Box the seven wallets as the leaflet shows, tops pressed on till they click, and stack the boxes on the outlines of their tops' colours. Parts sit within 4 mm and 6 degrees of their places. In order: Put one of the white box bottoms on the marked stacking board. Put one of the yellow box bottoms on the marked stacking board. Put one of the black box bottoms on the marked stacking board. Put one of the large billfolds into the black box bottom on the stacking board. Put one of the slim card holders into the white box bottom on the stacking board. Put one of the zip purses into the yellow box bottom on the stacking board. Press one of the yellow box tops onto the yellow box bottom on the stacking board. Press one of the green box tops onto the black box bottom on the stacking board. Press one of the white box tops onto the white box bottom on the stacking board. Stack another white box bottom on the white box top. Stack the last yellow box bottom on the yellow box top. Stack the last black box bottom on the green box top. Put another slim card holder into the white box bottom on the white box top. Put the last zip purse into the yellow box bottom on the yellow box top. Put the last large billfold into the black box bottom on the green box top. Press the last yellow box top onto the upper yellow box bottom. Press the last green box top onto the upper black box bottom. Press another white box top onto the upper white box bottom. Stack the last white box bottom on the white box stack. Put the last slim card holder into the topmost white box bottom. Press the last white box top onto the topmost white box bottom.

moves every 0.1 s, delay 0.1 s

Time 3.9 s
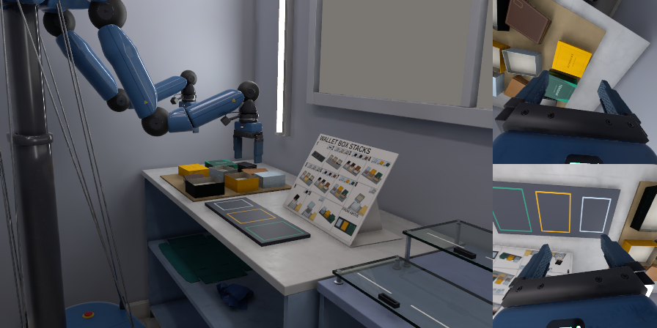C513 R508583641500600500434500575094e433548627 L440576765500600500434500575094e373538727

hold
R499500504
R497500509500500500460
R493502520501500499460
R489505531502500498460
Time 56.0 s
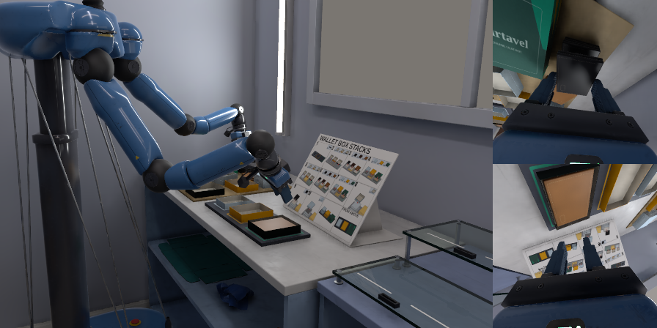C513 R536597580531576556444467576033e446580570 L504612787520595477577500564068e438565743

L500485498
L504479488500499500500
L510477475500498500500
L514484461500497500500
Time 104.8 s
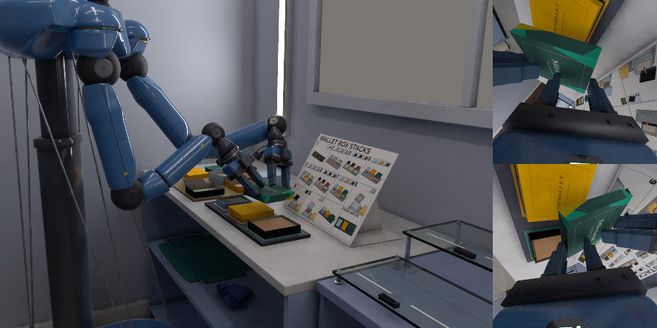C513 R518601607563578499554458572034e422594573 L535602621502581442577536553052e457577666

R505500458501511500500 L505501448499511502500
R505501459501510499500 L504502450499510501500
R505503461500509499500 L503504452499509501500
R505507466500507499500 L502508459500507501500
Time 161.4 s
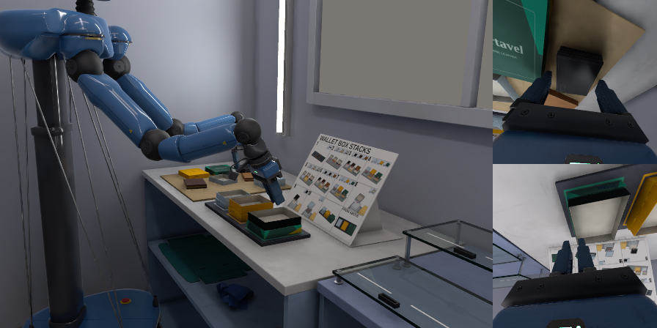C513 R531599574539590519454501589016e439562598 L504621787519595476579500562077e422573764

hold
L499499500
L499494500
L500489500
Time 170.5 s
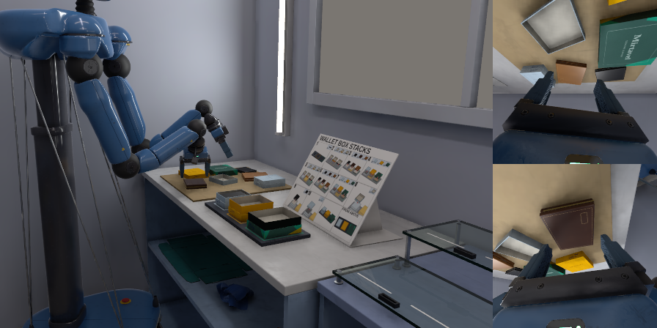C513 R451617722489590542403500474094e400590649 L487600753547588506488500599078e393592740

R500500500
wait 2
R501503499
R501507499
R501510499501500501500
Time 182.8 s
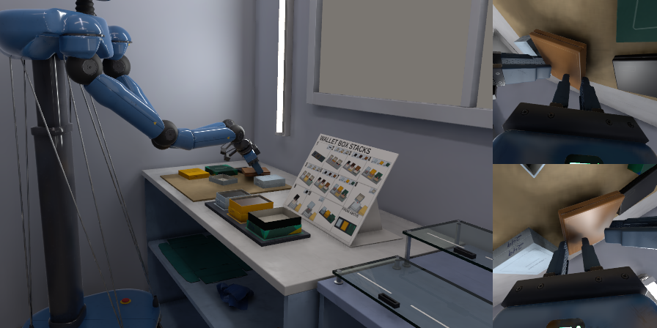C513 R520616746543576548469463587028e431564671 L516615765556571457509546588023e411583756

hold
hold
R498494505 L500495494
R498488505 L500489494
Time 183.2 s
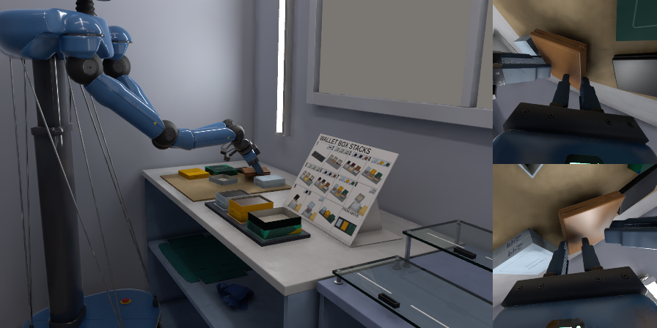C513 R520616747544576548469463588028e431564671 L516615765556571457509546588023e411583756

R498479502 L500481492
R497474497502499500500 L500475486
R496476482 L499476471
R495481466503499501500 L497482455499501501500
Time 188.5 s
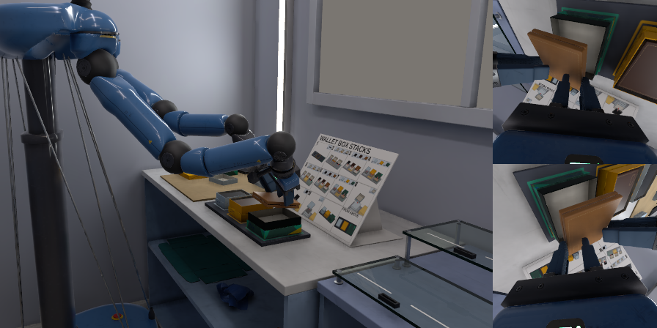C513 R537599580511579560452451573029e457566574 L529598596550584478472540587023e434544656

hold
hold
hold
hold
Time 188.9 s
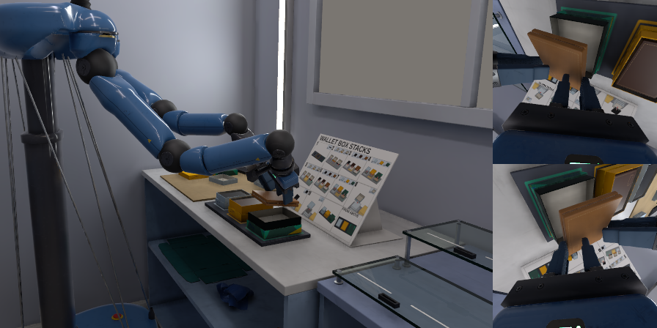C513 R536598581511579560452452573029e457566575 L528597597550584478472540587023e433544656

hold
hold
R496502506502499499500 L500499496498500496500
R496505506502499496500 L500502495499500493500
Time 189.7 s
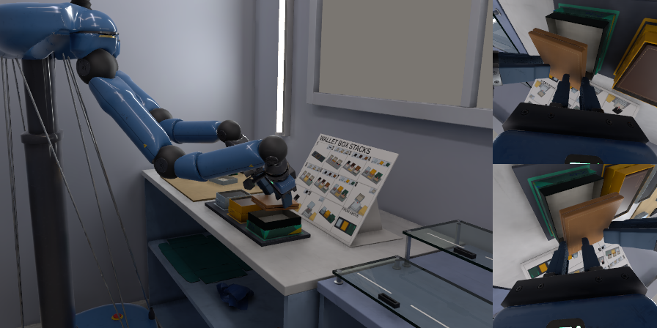C513 R536601580520577561446457572029e452571575 L527600597559578479476542588023e428553657

R497516506502499498500 L500514496
R498515505 L501513495
R498511504 L502509495
R498507504 L501504495
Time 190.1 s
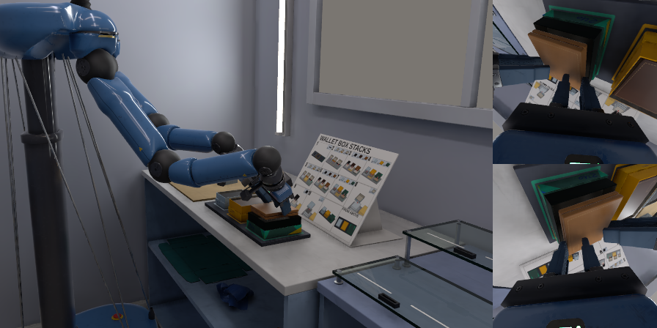C513 R535607580523575562443459572028e449574576 L527607597564574480479542588023e426556657

R498503503 L500500497
R498501501 L499498499
R499500500 L499497501
R500500499501500500500 L499499502498500499500
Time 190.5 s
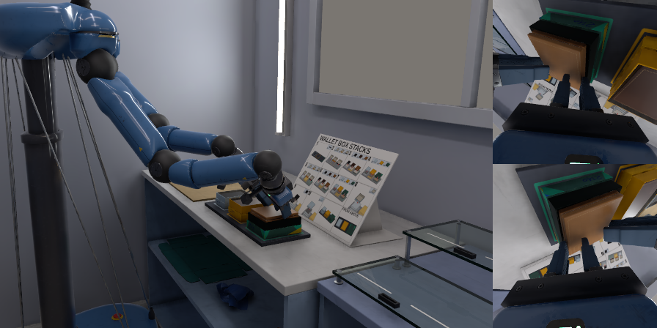C513 R536609580523575562443459571027e449574576 L526608597564574479480543588022e426557658

R501500497 L499500503
R501500496 L498499504
hold
hold
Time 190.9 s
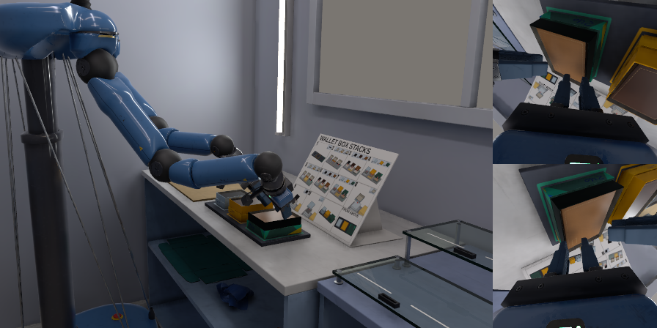C513 R536609579523574563443458571026e450573575 L526608598565573478480544587021e424560659

R500499500 L500500500
hold
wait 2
R500493500 L500493500
R500484501 L499486502
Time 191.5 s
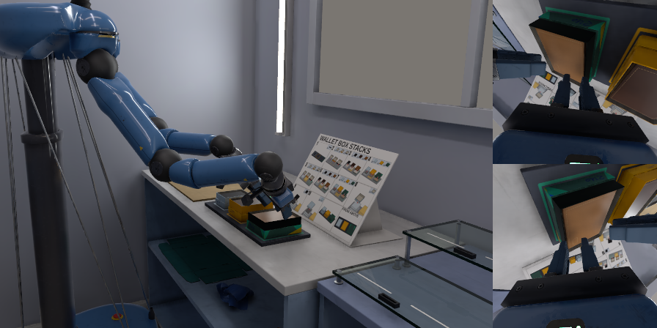C513 R536609579523574563443458571026e450573575 L526608598565573478480544587021e424560660

R498473506 L496478510
R494467513500500500514 L491475521501500500530
R487475529 L484483535501499500500
R480489543 L479493545
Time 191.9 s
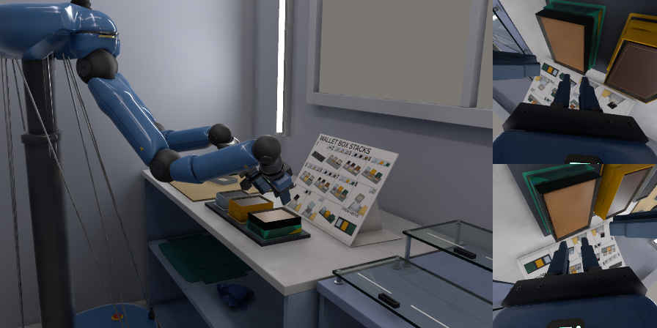C513 R534597583524575562444458571026e450573576 L523599604565573478480544588021e422565663

R477499551 L478500550501499501500
R478502551500499500500 L478503550501499501500
R478504551 L478504550501498500500
R478504550501499500500 L478504549501498500500
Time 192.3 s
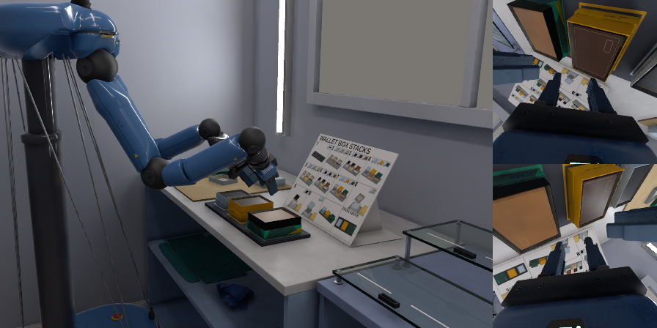C513 R524597604523575562443459571040e441582586 L513599625565574480478543588051e411579675

R477504550 L478504549502498501500
R477504550500499500500 L477504550
R478504550 L477504551501498501500
R478504550500499500500 L478505551502498501500
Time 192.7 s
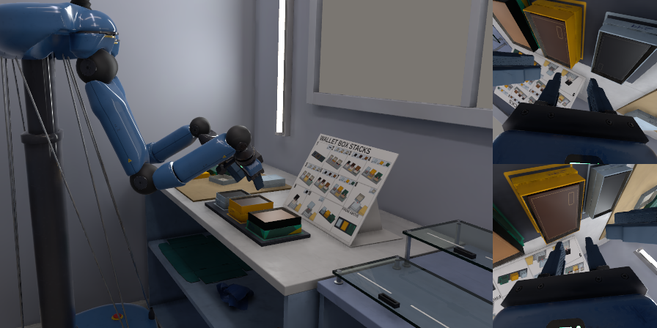C513 R514599626523575562443459571040e430589595 L502600647565574482476542588051e400588687

R478504550 L478505550502498501500
R478504549501499499500 L478504550502498501500
R477504549 L478504550502498501500
R477504550500499500500 L478504550501498501500
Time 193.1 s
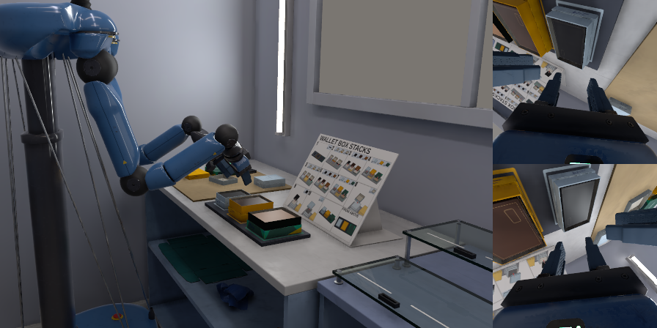C513 R504601648523575562441459570040e420592602 L492602668564575486473539588051e387593696

R478504550 L478504550501498501500
R478504550500499500500 L478504550502498501500
R478503550 L478504550502497501500
R478503549500499499500 L478504549
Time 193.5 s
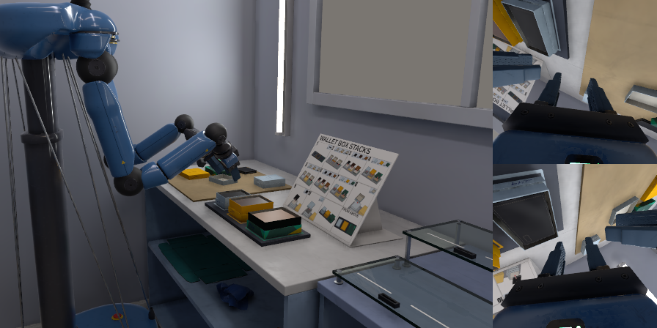C513 R493603670522575562441460570040e414593606 L482603690563577489470537588051e375595702

R478504549 L478504549502498501500
R477504550500499500500 L477504550502498501500
R478503550 L478503549502498501500
R478504549500499500500 L478503549502498501500
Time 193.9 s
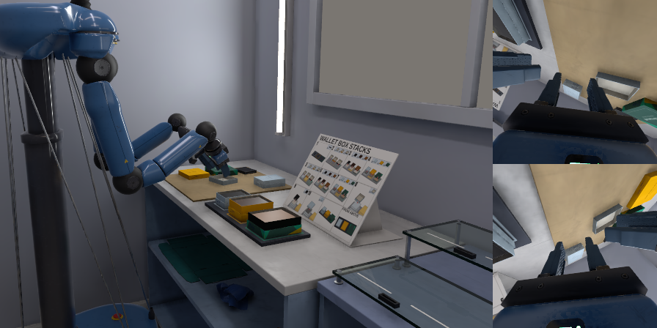C513 R483604691522575562440461569040e412593611 L471605711563577492467535588051e365595703

R478504549 L478504550502498501500
R479503550501499499500 L478504550502498500500
R478504550 L478504549501498501500
R478504549500499500500 L479503549501498501500
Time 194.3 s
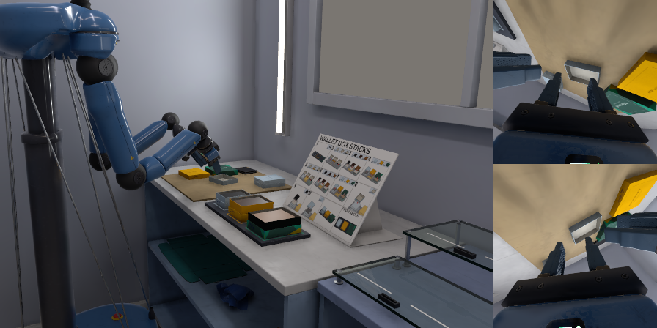C513 R473606713522575562439461569040e412592618 L461607733563578495465533588051e361595700

R478503550 L479503550502498501500
R478503550 L478504550502498501500
R478504549500499500500 L478504550501498501500
R479505548 L479504549501498501500
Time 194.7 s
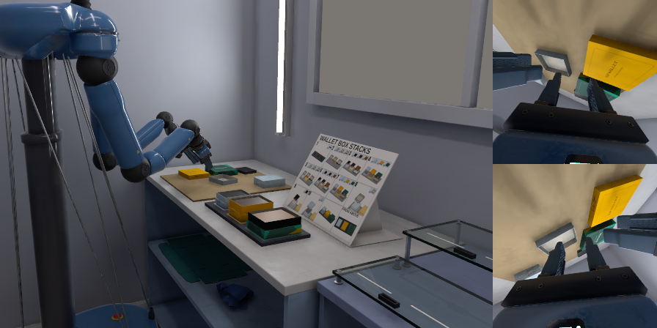C513 R462608735521575562438461568040e413588630 L450608754562578498463532587051e365595701

R481506543 L481506543
R484507537 L484507536
R489508526 L489508526
R494508516 L493509516
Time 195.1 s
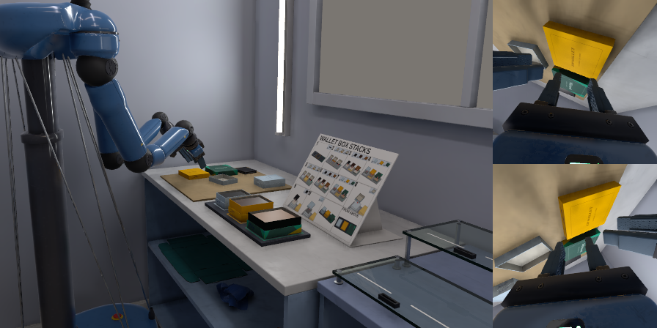C513 R454611753521576562438461568040e413583642 L442611772562579499462531587051e369595707

R498506507 L497506507
L499502502
L500500500501499500500
R500500499 L500500500
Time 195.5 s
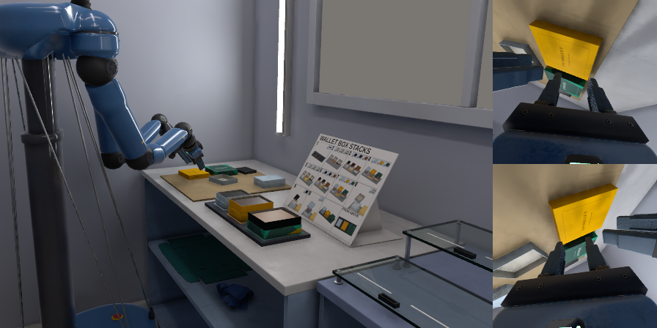C513 R452613756521575562438461568040e412581645 L441613774561579499461531587051e370595709

hold
hold
R500505499 L500505500
R500511499500499499500 L500511499500500501500
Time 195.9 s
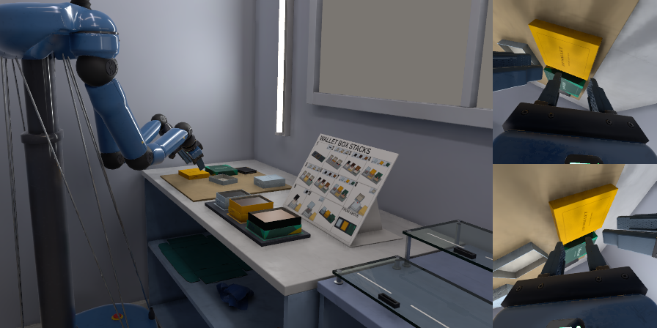C513 R452613756521575562438461568040e412581645 L441613775562579500461530587051e369595709

R500516499 L500516499
R500517499 L500517500
R500514499 L500514500
R500508500 L500509500
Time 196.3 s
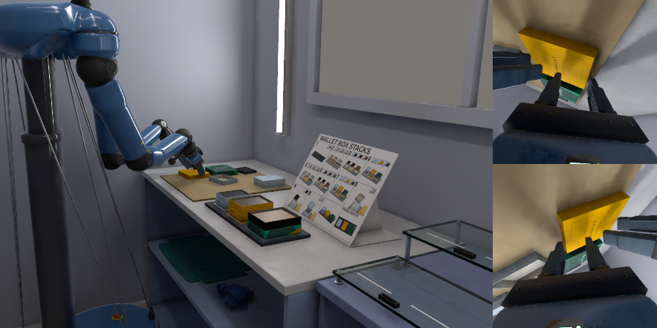C513 R452621755521575562437462567040e412582644 L441620774561579500461530587051e369595707

R499504502 L501504498
R498501503 L502501497
R497499504 L502499496
R497498504 L502498495
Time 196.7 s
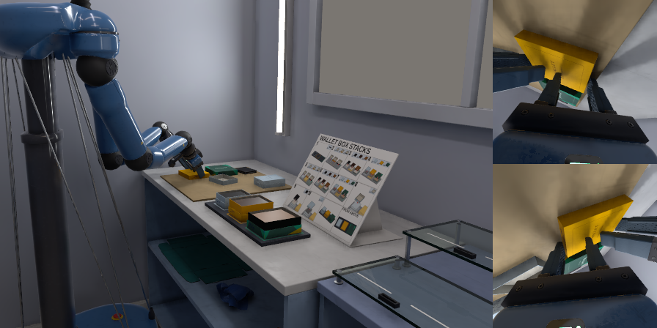C513 R452622756521575562437462567041e412582644 L441622774561579500461530587051e368595706

R498494503 L502495496
R498489503 L502490497
R498485503 L501486497
R498485503 L501486497
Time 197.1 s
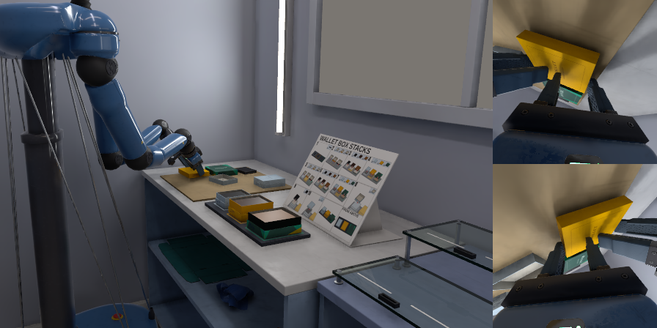C513 R452619756522576562437463568042e412581645 L442619773560580501460529587052e368595706

R498490503 L501491498
hold
R499498502
hold
R498498502 L502499497
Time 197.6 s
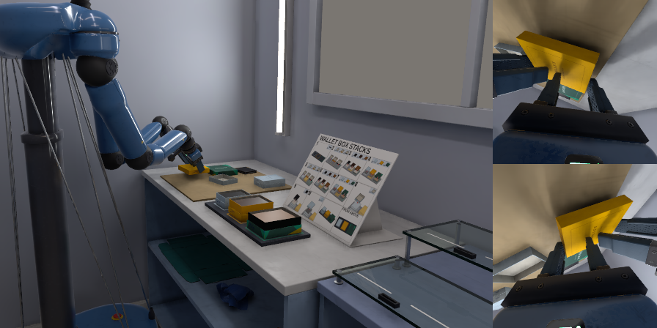C513 R452616757522576562437463568041e412581646 L442616773560580501460529587052e369595707

R498494501 L502495497
R499490499501500501500 L502491494
R501487491501502501500 L505488486499502499500
R504485480501504501500 L509486477499505499500
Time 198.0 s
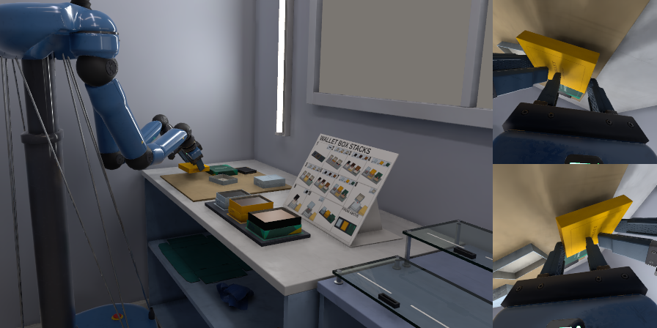C513 R452614755522576561438463569042e412581646 L442613772560580501460529587052e369595707

R507486468501506500500 L514486465499508499500
R509489458501509500500 L518489456498511500500
R510492452501512501500 L520493450498513500500
R511494451501514501500 L521495448499515499500
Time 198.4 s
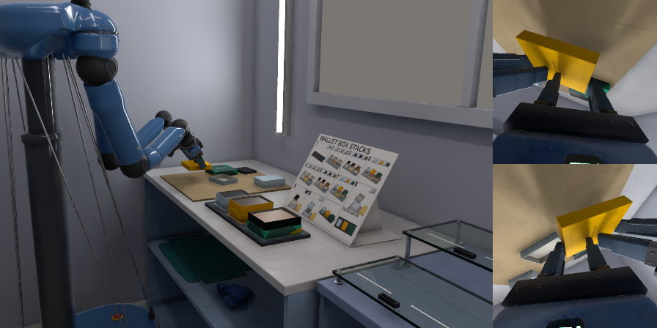C513 R456609740529576558446463575042e410586636 L449608757560580494471529591052e368595705

R511495451501515500500 L522495448499516499500
R510495452501516500500 L522495449498517499500
R509495453501517500500 L521495449498518499500
R509495455501517500500 L520496450498518500500
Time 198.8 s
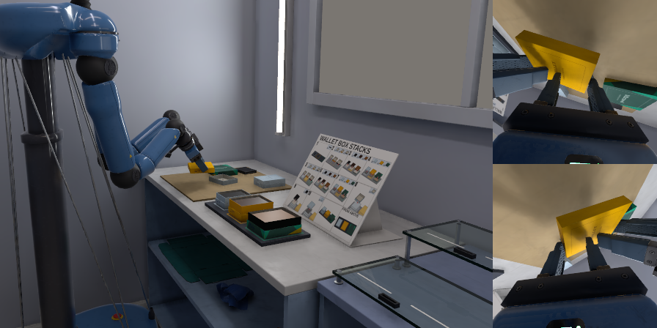C513 R462607718542576550465463586042e406592623 L458606737557580481493528596052e368595704

R509496456501517500500 L520496451498518500500
R509496458501517500500 L519496452498518500500
R508495459501517500500 L519496453498518500500
R508495460501517500500 L518496453498518500500
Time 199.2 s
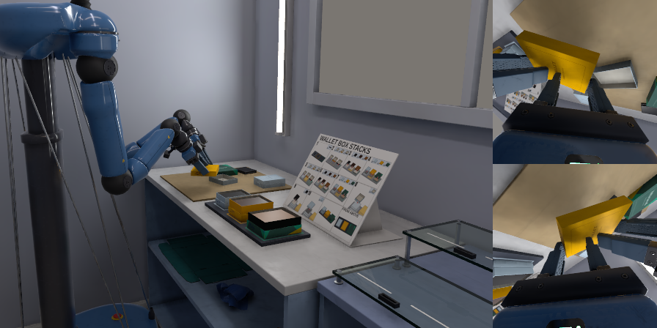C513 R466605698553576538488463592042e402594613 L467605717550580467517528594052e373595706

R508496461502517500500 L517496453498518500500
R508496462502518500500 L517496453498518500500
R508495462501518499500 L517496453498519500500
R509495462501517499500 L517496453498519500500
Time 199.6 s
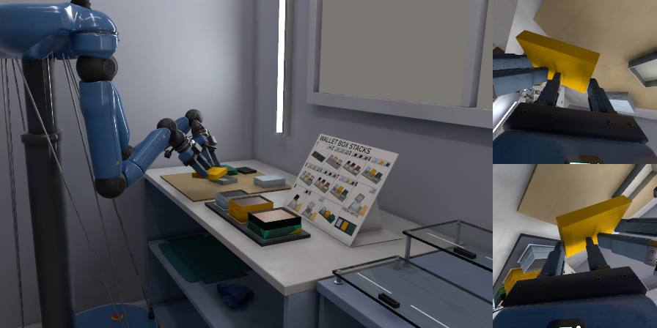C513 R469604680561576523512463592042e399595606 L476603698539580455541529587052e383594708

R509496462501517499500 L516496452498518500500
R510496461501517499500 L516495451498517501500
R510495460501517499500 L516495449498518501500
R511495460501517500500 L516495449499518500500
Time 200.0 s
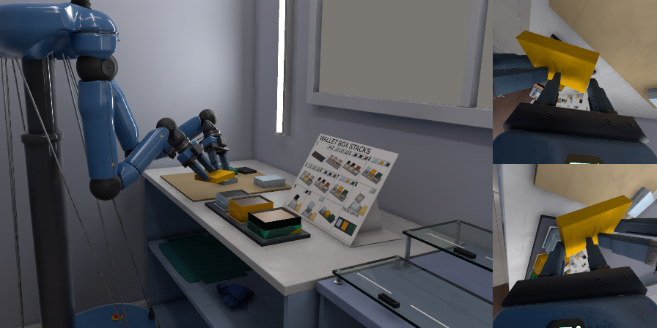C513 R473602663565576507535463586042e396595601 L484602679526580446562529573052e395591706

R511495460501517499500 L515496449499517500500
R511495460500516499500 L515496449498516501500
R512495459501515499500 L515495449498516501500
R513495459501515499500 L514495449499515501500
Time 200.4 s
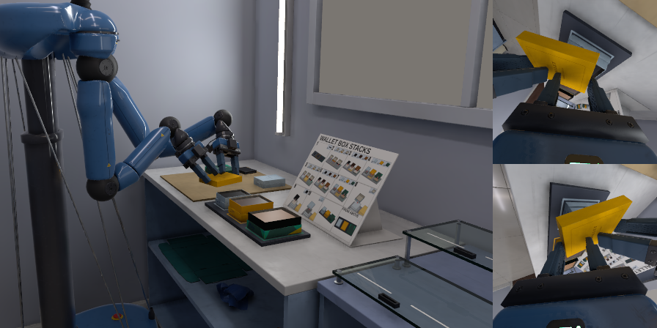C513 R478600645564576491555463575042e395595599 L492600658512580441578529556052e409585700

R513495459500513499500 L513496449499513501500
R513495461500512499500 L513496451499512500500
R512497465500510498500 L511497456499510500500
R511498471500507498500 L508498463499508501500
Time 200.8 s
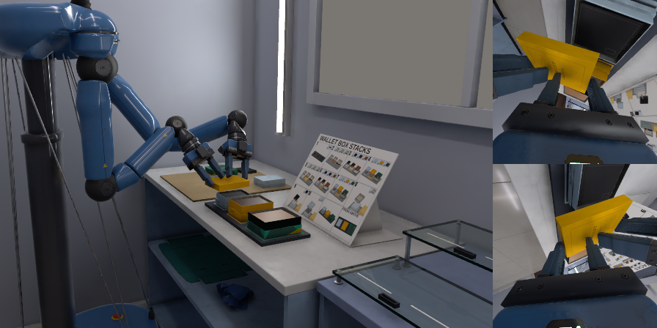C513 R483599628561576479568463563042e394595598 L500598638501580440587529540052e423575691

R508499478501505498500 L505500473499506501500
R506499485501503498500 L502501481499504501500
R504500493 L500501489
R503499498500500499500
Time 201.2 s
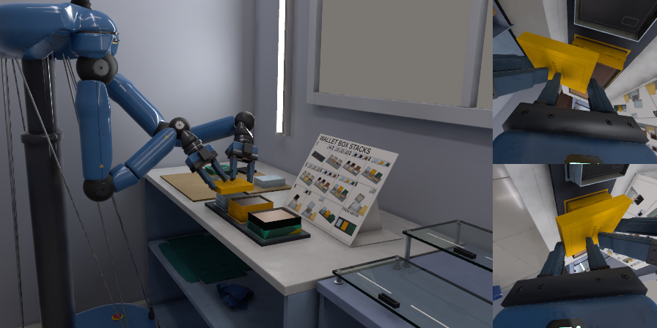C513 R486599619560576475572463559042e392595598 L503599628497580440590529534052e429568685

L497500497
R502499501 L497500498
hold
hold
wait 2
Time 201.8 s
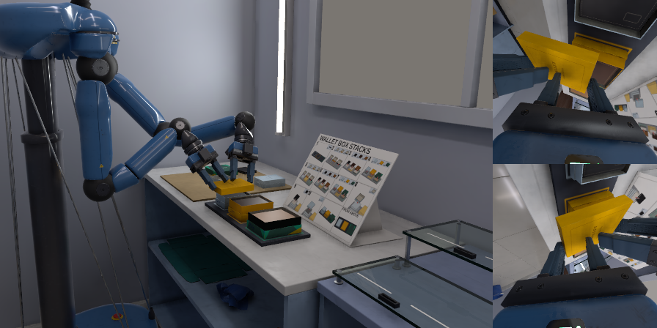C513 R486599618560576474572463559042e392595598 L503599628497580439590529534052e430568685

B502499500
B504498500
L498501498 B505497500
B506497500
B507496500
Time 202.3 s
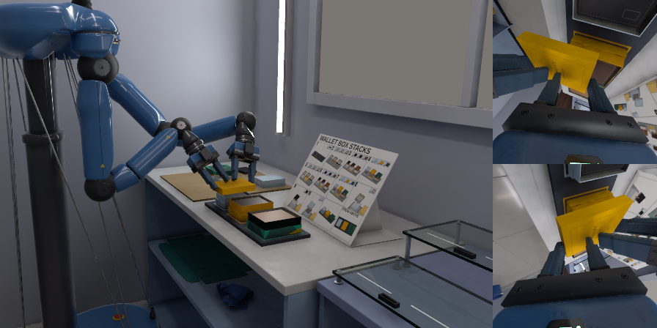C513 R488599618560576474572463559042e394595597 L505599627497580439590529534052e431568685

B508496500
B508496500
B508496500
B509495500
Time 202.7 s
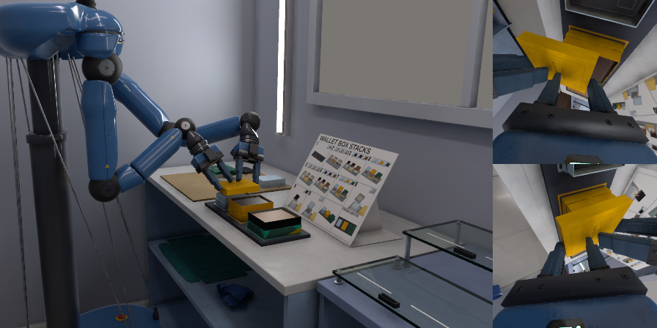C513 R491599617560576474572463559042e398595596 L508599626497580439590529534052e435568684

B509495500
B509495500
B508496500
B508496500
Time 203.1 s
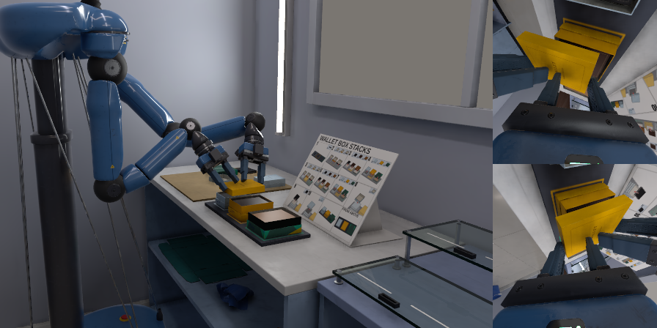C513 R496599616560576474572463559042e402595595 L513599625497580439590529534052e439568683

B507496499
B506497500
B505498500
B504498500
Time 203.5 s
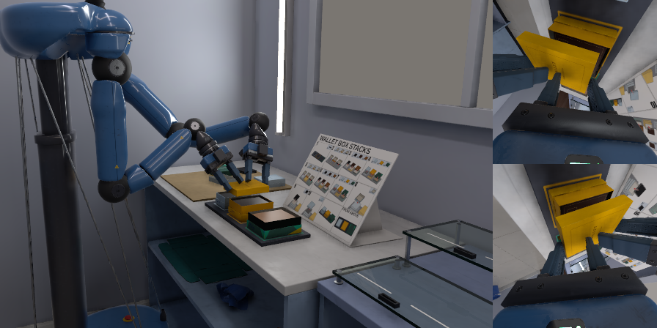C513 R499599615560576474572463559042e405595595 L516599625497580439590529534052e442568682

hold
hold
B501499500
B504498500
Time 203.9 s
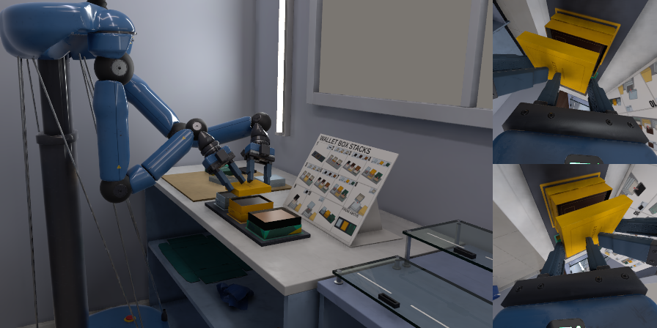C513 R500599615560576474572463559042e406595594 L517599624497580439590529534052e444568682

B506497500
B507496500
B508496500
B507497500
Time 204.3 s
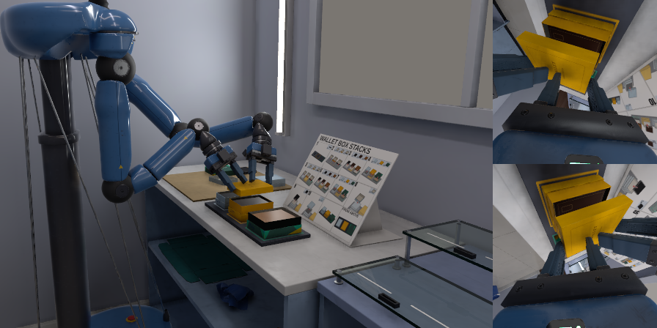C513 R503599615560576474572463559042e409595594 L520599624497579439590529534052e446568681

B505498500
hold
hold
hold
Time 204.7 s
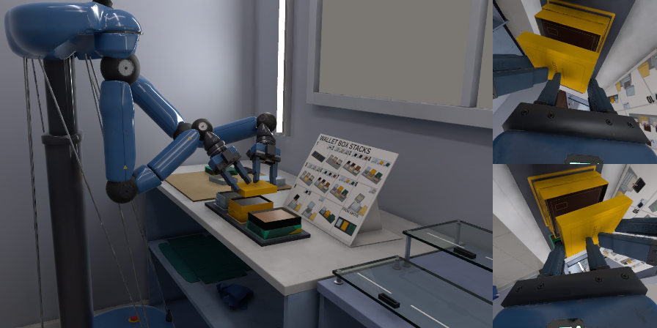C513 R505599614560576474572463559042e411595594 L522599623497580439590529534052e449568681

hold
hold
R503501501501500500500 L498502498500501503500
R502502502502500502500 L497504498501501504500
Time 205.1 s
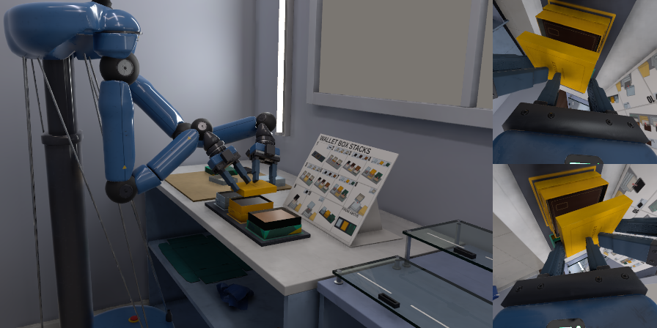C513 R505599614560576474572463559042e411595594 L522599623497580439590529534052e448568681

R502503502503500504500 L497507498502500506500
R502504501504500505500 L497509498503501508500
R503504501504500505500 L497508498502501508500
R503504501503500504500 L497506498502501506500
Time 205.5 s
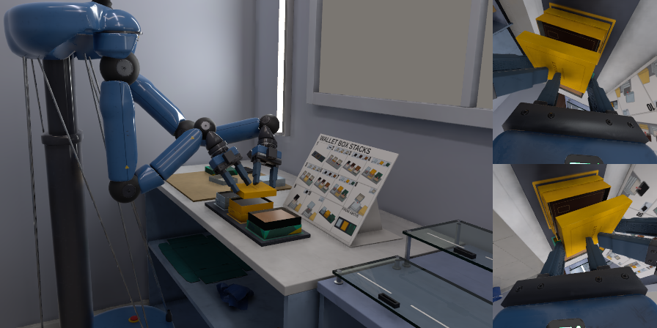C513 R505601614554581476575466557042e414595595 L522602623491581442587534534052e451564680

R502503501502500502500 L497504499501501504500
L497501498
L497500498500500502500
L497500498
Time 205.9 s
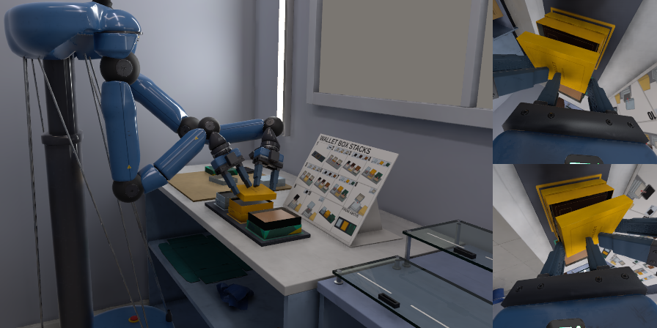C513 R505602614550584478577469556042e416595596 L522603623487582444586538535052e453562679

hold
hold
R502502502500501500500 L497504499499501502500
R502505502 L497507499498501503500
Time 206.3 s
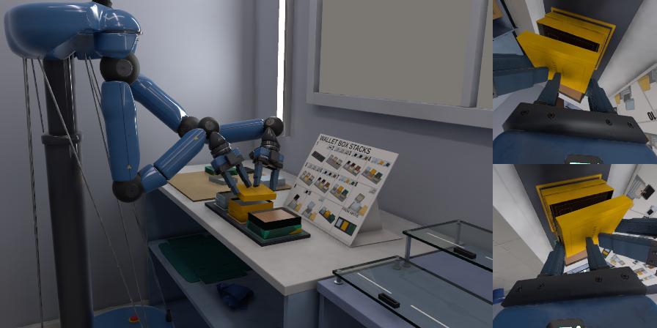C513 R505603614549584478577469556042e416595596 L522604623486582444586538535052e453561679

R502506502 L497507499
R502506501 L497506498
R502504501 L497505498500501501500
R502503501 L497504498
